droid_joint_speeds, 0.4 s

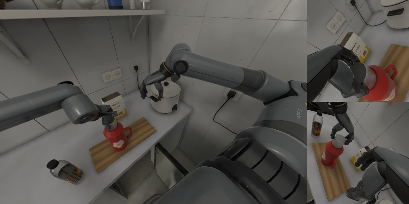R joints 8 92 11 135 103 -65 4, 459 -236 365, -1 0 -100, 71 71 0, 60, tips 17 8 123, 27 85 125, 6 85 124, -16 85 121. L joints 87 54 -77 109 -116 65 -118, 511 -15 258, 0 1 -100, -94 33 1, 56, tips 17 -10 124, 27 -83 125, 6 -82 125, -15 -76 121. Torso joints 748. Base. Camera 122 -43 679, 64 -38 -67, -51 -86 0

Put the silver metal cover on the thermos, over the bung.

[-0.01, 0.00, 0.02, 0.00, 0.00, 0.00, 0.00, 0.37, 0.000, 0.000, 0.000, 0.000, 0.000, 0.000, 0.000, 0.000, 0.000, 0.000, 0.000, 0.000, 0.09, 0.16, 0.10, 0.08, 0.20, 0.08, -0.11, 0.33, 0.000, 0.016, 0.000, 0.002, -0.018, 0.000, 0.000, -0.018, 0.000, -0.001, -0.024, 0.000, 0.000, 0.000, 0.000, 0.000]
